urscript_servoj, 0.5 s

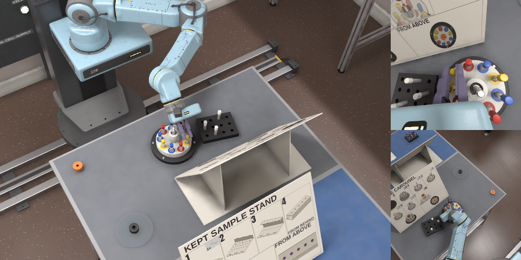R joints -56 88 -91 111 114 70 97, 692 61 80, 80 -6 -60, -7 -100 0, 10. Torso joints 484. Camera 1476 -425 1445, -47 32 -82, 52 85 3
servoj([-0.9757, 1.5421, -1.5966, 1.9301, 1.9965, 1.2301, 1.6980])
rq_move(219)
set_torso([0.484])

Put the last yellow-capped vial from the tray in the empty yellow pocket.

servoj([-0.9748, 1.5608, -1.6004, 1.9306, 2.0048, 1.2405, 1.7025])
rq_move(255)
set_torso([0.485])
